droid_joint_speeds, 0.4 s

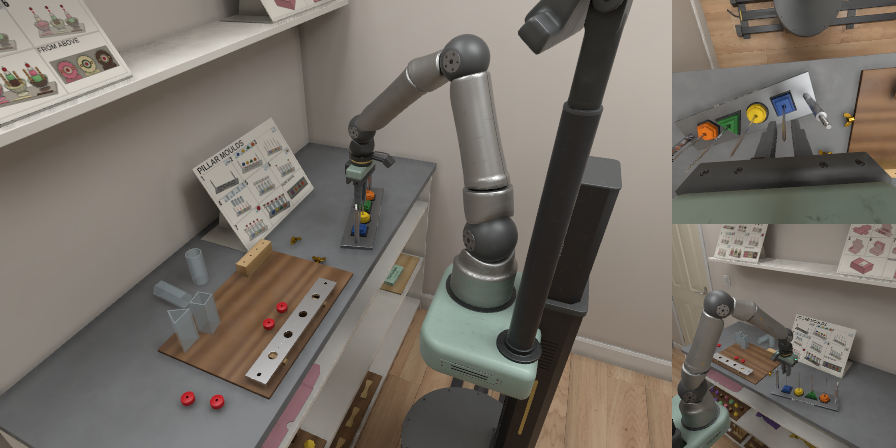R joints 47 19 25 117 -9 44 -17, 439 -190 961, 4 1 -100, 0 100 1, 20. Torso joints 509. Camera -29 874 1671, 38 -73 -57, -90 -43 -5

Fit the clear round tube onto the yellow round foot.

[0.01, -0.13, 0.03, -0.10, 0.09, 0.21, -0.05, 0.82, 0.000]
